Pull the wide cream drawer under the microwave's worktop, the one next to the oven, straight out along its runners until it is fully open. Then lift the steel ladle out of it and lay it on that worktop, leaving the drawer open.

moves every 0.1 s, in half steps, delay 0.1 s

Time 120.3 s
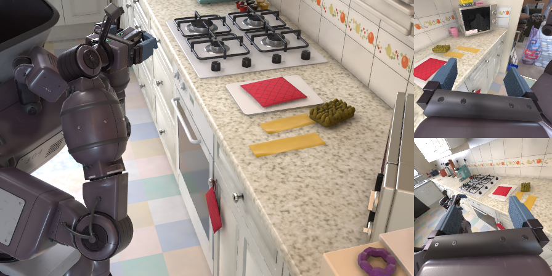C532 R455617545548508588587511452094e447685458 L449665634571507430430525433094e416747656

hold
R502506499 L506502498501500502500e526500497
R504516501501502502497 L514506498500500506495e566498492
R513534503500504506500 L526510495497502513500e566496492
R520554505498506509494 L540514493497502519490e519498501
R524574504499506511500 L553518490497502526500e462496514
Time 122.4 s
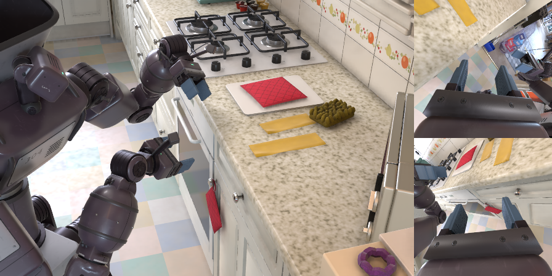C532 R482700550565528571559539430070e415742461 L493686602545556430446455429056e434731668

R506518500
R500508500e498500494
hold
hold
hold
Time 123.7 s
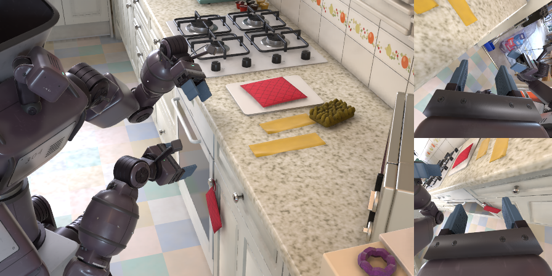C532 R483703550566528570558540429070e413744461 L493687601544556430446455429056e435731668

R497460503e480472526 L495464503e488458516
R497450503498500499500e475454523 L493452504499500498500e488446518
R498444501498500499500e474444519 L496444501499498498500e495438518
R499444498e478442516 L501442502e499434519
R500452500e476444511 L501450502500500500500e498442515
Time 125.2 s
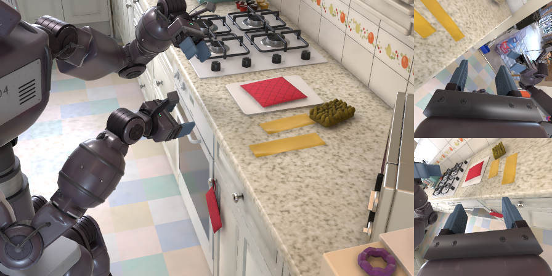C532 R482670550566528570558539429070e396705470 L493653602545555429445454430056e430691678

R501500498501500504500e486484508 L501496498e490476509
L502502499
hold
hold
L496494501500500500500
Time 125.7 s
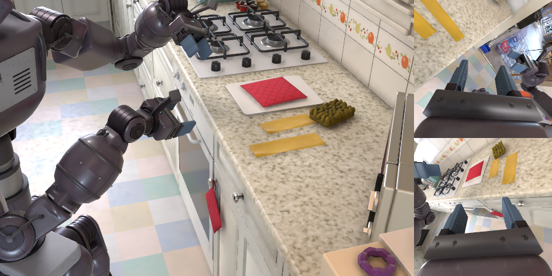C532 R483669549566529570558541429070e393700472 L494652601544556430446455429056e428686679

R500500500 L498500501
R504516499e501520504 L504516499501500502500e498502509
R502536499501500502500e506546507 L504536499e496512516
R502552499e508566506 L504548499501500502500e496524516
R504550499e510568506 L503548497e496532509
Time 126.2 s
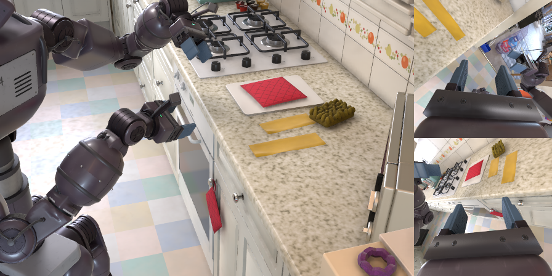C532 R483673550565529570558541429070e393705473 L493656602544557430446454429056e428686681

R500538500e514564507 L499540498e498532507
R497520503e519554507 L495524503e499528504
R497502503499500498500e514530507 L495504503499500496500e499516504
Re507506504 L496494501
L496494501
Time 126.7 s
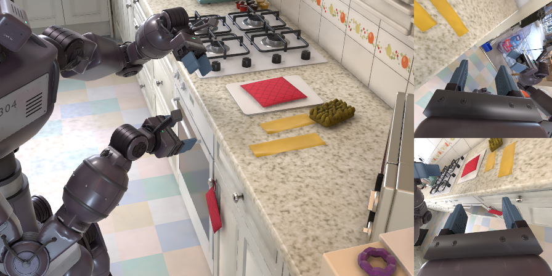C532 R483682549566529570558541429070e397720474 L494665601544557430446454429056e427694683

R498504501500500500500
hold
hold
R500506500499500498500
R504516499500500494500
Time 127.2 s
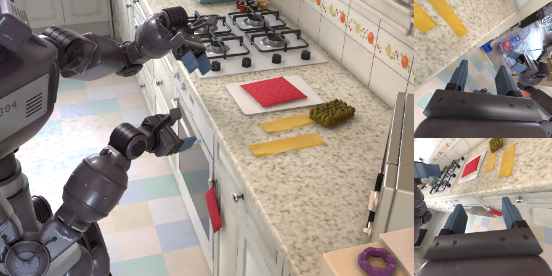C532 R483681550566528570558540429070e397720475 L493664601544556430446455429056e427694683

R508536500504500491500
R510550506509500487500
R513568511517500485500
R519582518523500485500
R526590520528500490500 L500500500
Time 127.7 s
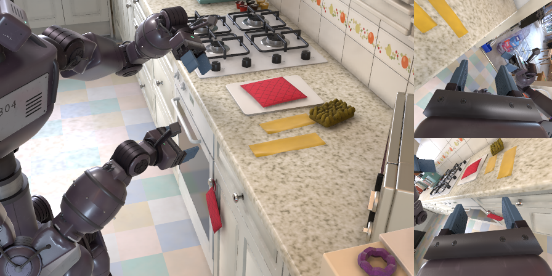C532 R485692551568517572562539432070e390725476 L493664602544556430446455429056e427693683

R529588521531502494500
R526572514524504498500
R521550507515506500500
R516534506511504501500e515486486
R512534507509504504500e524478475
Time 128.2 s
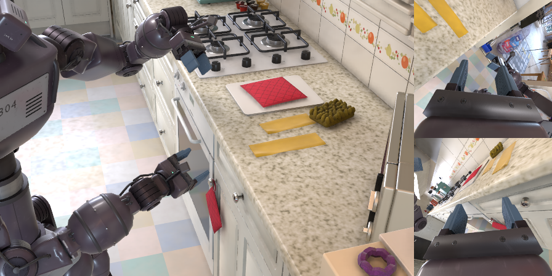C532 R492711555570498572563550440070e387727476 L493664601544556430446455429056e427693683

R516538504509504504500e529474476
R523556502509510510500e531474485
R536578503510516520500e542466493
R534570501504516522500e564440476
R523550494496514518500e570426467
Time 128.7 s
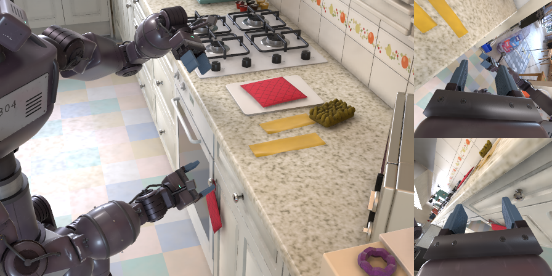C532 R497725557575498566553561441070e395720472 L493664602544556430446455429056e427693683

R521542484492514517500e559432474
R517538487490512517500
R515536488487512520500
R514534484483514521500
R510526483482512519500
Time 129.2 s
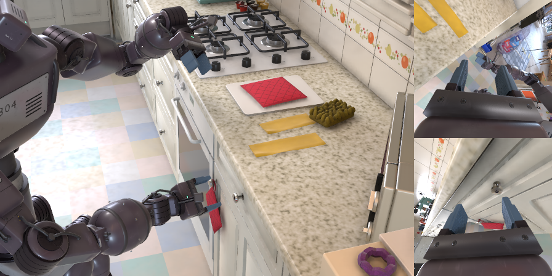C532 R503736554582515555535563431070e410703466 L493664602544556430446455429056e427694683

R507518486483508515500
R504512491488504509500
R503508495493502506500
hold
hold
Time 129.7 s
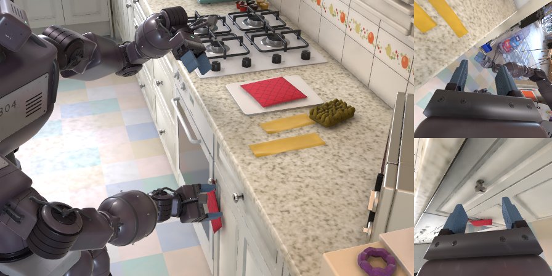C532 R505741550583530547523557421070e418691466 L493664601544556430446455429056e427694683

hold
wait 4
R499502502
hold
R500500500
hold
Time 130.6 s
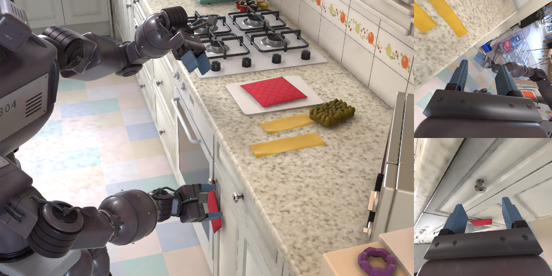C532 R504742551583531547523557421070e419691466 L493664602544556430446455429056e427693683

R500500500500500500497
R505502505500500500497
R515502508500500500493
R527506515
R541508520500502500496
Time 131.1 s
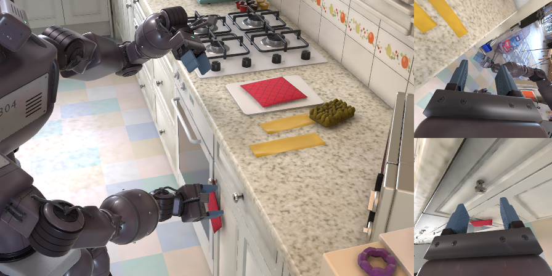C532 R506742552583531547523557421063e419691468 L493664601544556430446455429056e427693683

R542510524
R539508521500500500497
R532510518
R529510515
R525508514
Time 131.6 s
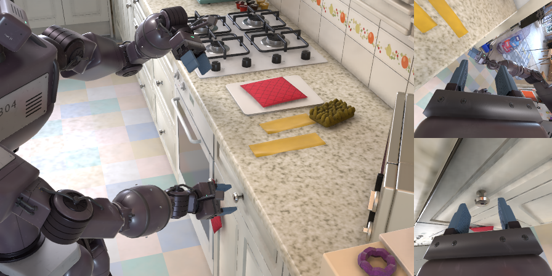C532 R516744557583531547523557421056e421694481 L493664601544556430446455429056e427693683

R519506509
R510504506
R502502501500502500497
R500500500500502500497
R500500500500500500500
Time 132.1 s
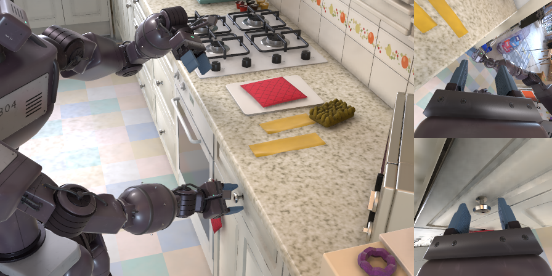C532 R520745559583531546523557421056e421696487 L493664602544556430446455429056e427693683

R500500500500500500460
R500500500500500500460
R500500500500500500461
hold
hold
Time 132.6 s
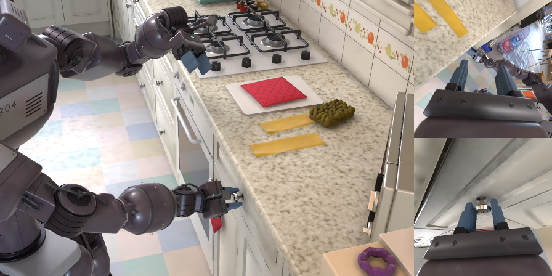C532 R520745559583531546522557421032e421696487 L493664602544556430446455429056e427693683

hold
R496500499
R487500497
R471500491
R453500488
R431500481
R417500477
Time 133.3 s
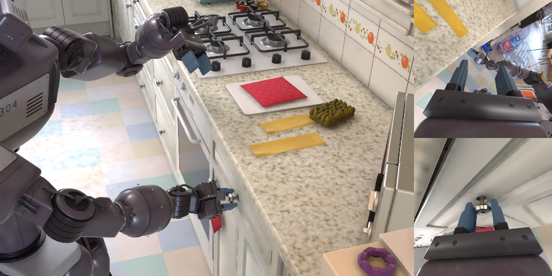C532 R515745558584531546522557421032e421696482 L494664602544556430446455429056e427694683

R413500476e479496423
R408500475e474498426
R404500474e467502430
R404500474e461506434
R404500474e460508438
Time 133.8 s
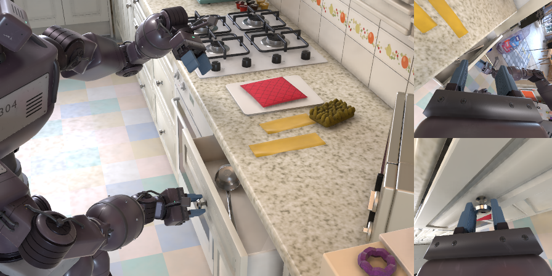C532 R491746551584531545522557421032e414695463 L493664602544556430446455429056e427694683

R404500474e459508441
R404500474e456508446
R404500474e453510448
R404500474e450510451
R402500475e448510454
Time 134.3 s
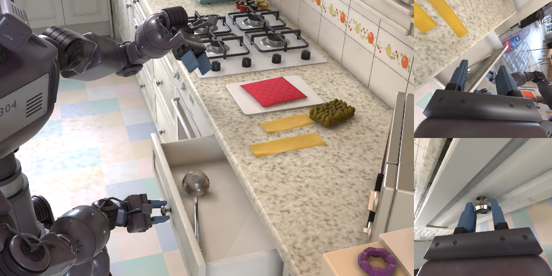C532 R466746544584531545522557421032e403698448 L493664602544556430446455429056e427694683

R404500474e447510456
R404500474e445510459
R413500478e449508464
R424500481e454508469
R440500485e463506477
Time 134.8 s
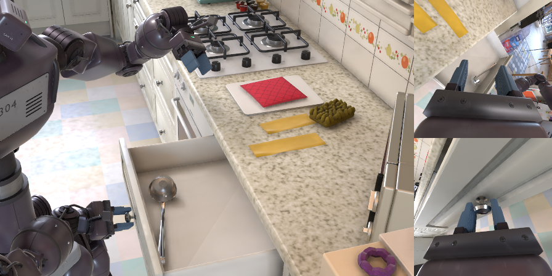C532 R443746537584531545522557421032e390700437 L493664602544556430446455429056e427693683

R451500488e470504481
R461500492500498500500
R467500492
R471500493
R476500496
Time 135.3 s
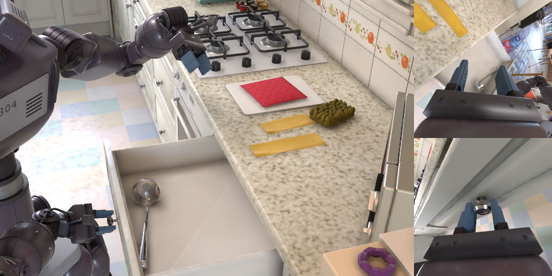C532 R432746534583531546522557421032e382702432 L493664602544556430446455429056e427694683

R485500498
hold
hold
hold
R485500498500500500538 L497500490501502502500
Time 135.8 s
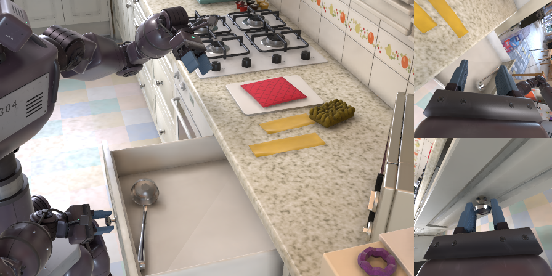C532 R432746534583530546522558421032e381702432 L494664602544556430446455429056e427693683

L494504479503506503503
L491508461507510504500
L489510445510516508506
L488518425513522509500
L479524408517526510510
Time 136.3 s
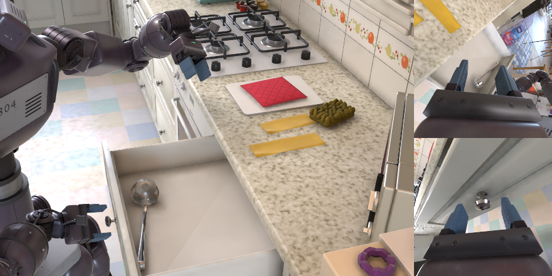C532 R429745533583530546522558421070e379702431 L492667592535562430441456432056e433689682

R495498495 L468524399519528507500
R484496488 L463526400520526505514
R466496482504498501500 L458530406519526503500
R451496478508496500500 L454534413519524501504e579462446
R442496476515496500500 L447540417520524499500e577486432
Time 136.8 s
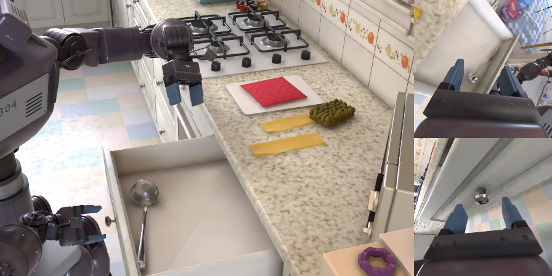C532 R424745530583530547523559423070e376701429 L483674567515576437428464440074e455673675

R438496479516496500500e441494473 L443546420522526496504e576504419
R453496486515496500500 L441556427523526494500e567522411
R471498491511498501500 L441564435523526492504
R487500497 L445574449524526489500
R496500499 L448582460524526489504
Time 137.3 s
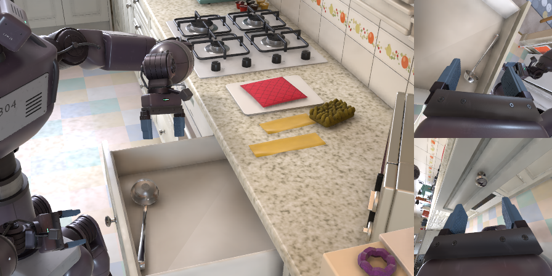C532 R412744526581525553524568431070e363700423 L468689548506587451414480452082e473676654

L455590473522526488500
L465596487522528488504
L476600502520528488500
R500500500 L486600516516528490500
L494586524511528493500
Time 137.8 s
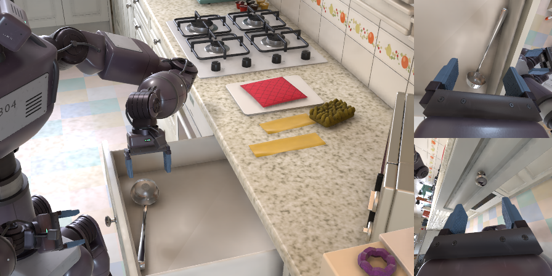C532 R412744526581524553524568431070e363700423 L459714544506595468404497473090e476687641

L502564529505524497503
L504542524502518499500
L503526518501510502500
L500512508
L501504502500502500500
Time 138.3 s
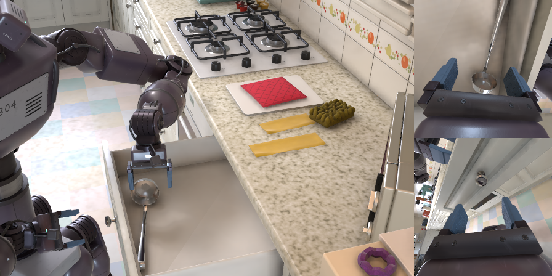C532 R412744526581524553524568431070e363700423 L459728549503596471401500490093e471689648

hold
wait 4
R501500498
hold
hold
hold
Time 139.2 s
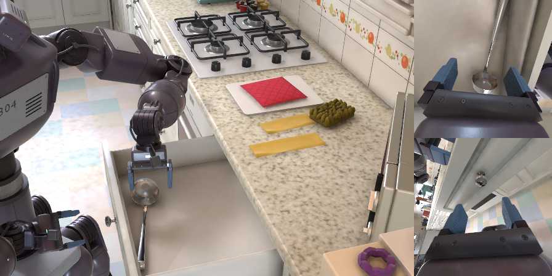C532 R412744526581524553524568431070e363700422 L459728549503596471400500490093e471689648

L501508498
L502520493
L505538486
L505552482500502500500
L504562478
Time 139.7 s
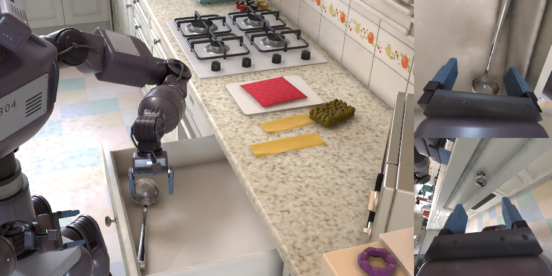C532 R412744526581524553524568431070e363700422 L460734547502596471400500491093e470691647

L506564478
L505562480
L504558482
L500550485
L501542487
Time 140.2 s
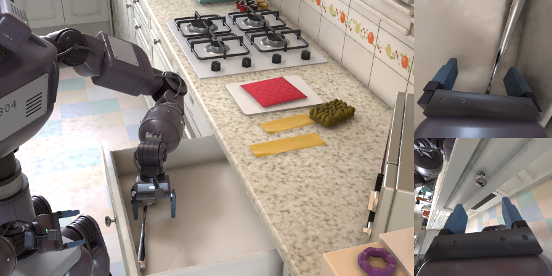C532 R412744526581524553524568431070e363700422 L461750542502596471400500491093e467701642

L499532490
L500522492
L501512496
R500502500 L499508498500502500460
L500508500500500500460
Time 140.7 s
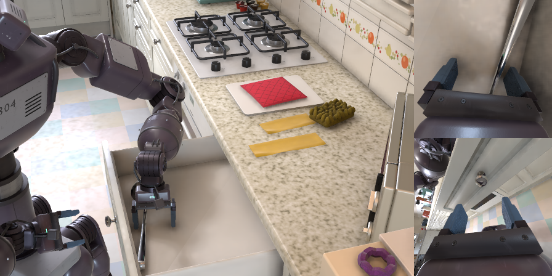C532 R412744526581524553524568431070e363700422 L461755540503596471400500491093e465704640

L502508499498500501460
hold
L500508500500500500460
L498508501500500500460
L500508500500500500460
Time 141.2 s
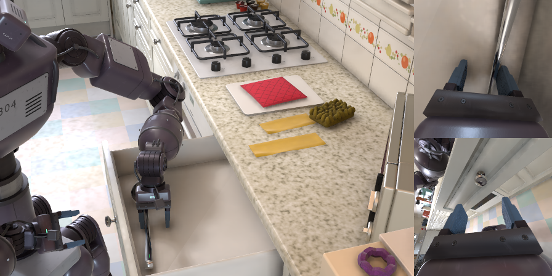C532 R412744526581524553524568431070e362700423 L461755540502596471400500492054e465704640

L500508500500500500460
L500508500500500500463
hold
hold
hold
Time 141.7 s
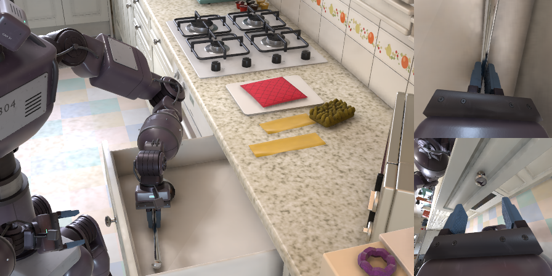C532 R412744526581524553524568431070e362700423 L461755540503596471400500491011e465704640

hold
L502506501
L502494501501500502500
L504472501501496502500
L504450501501494502500
L507430502501486502500
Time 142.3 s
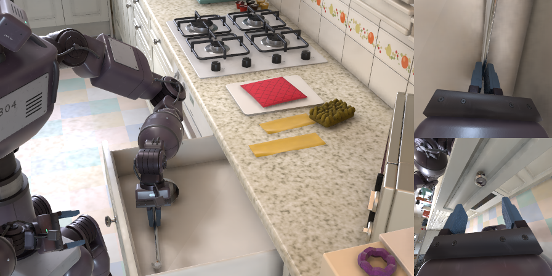C532 R412744526581524553524568431070e363700422 L461752540504596471401501490007e466704640

L513414503499478502500e525470500
L521400503498472501500e528464495
L526402503500468500500e527464491
L532404504500466500500
L535406505500466500500
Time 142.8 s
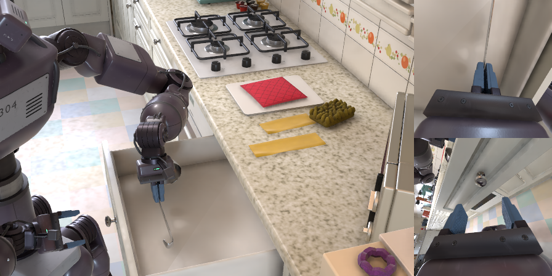C532 R413744526582524553524568431070e363700422 L465729540509595472405500469003e472696639

L537412507502468501500
L539418506502468499500
L533434506500472500500
L526450505500478500500
L520466505500486500500
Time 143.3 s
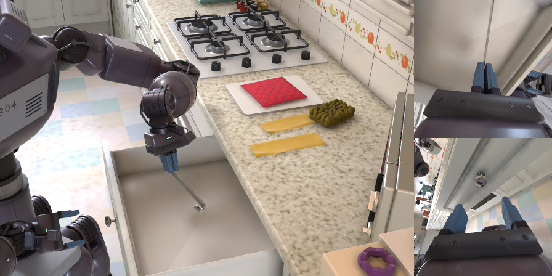C532 R412744526581524553524568431070e363700422 L475707542517595475418500443003e478687636

L513478503500492500500
L504490501
hold
L500500500
hold
